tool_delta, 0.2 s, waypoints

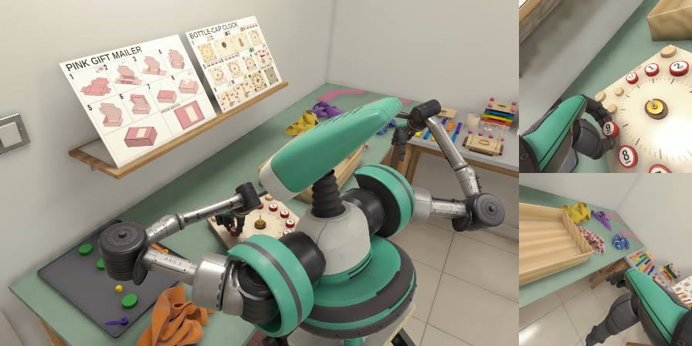R 502 617 1099, -2 100 -1, 11 1 99, 96, tips 15 -12 123, 21 106 124, 4 106 125, -13 107 122, -28 104 102. L -77 756 829, 0 100 -1, 61 -1 -79, 22, tips 15 -27 124, 24 -65 125, 6 -62 125, -11 -43 56, -22 -42 51. Base. Camera 824, 0 55 84, 100 -1 0

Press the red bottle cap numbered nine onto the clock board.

R500500500t500500500 L497498504499499495486t503477493i498513496m500509496r500500500l501500500 B500500500
